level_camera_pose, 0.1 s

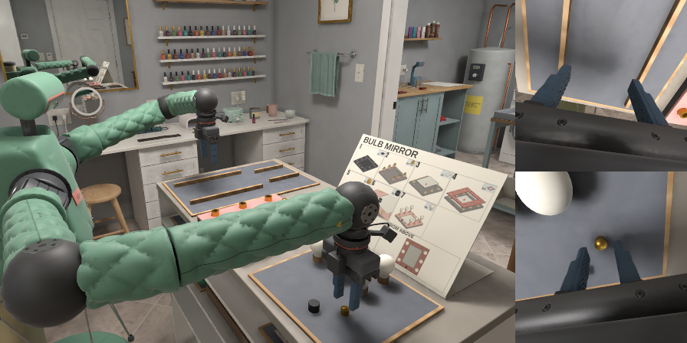R 173 503 611, 0 100 0, 52 0 -85, 33. L -188 419 1298, 0 100 0, 53 0 -85, 78. Base. Camera 552, -1 35 94, 100 2 0
R543626403500600500552500415033 L453605575500600500553500415078 B500500500

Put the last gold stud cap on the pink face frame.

R543632403 L453605574
